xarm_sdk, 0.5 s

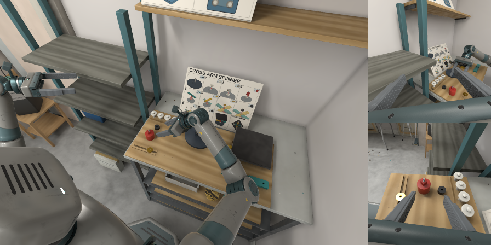R 571 123 104, -4 71 -71, 100 3 -2, 74. L 449 498 343, 74 -64 -20, -63 -76 13, 128. Camera 119 -234 851, 56 29 -77, 48 -88 2
right.set_servo_cartesian([571.4, 123.3, 104.5, -178.0, -44.9, 90.3])
right.set_gripper_position(491)
left.set_servo_cartesian([449.4, 498.0, 342.8, 147.0, -76.0, -7.4])
left.set_gripper_position(850)

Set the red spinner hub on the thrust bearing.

right.set_servo_cartesian([550.9, 153.8, 102.8, -180.1, -49.8, 97.8])
left.set_servo_cartesian([449.6, 497.8, 342.9, 147.3, -76.0, -7.6])
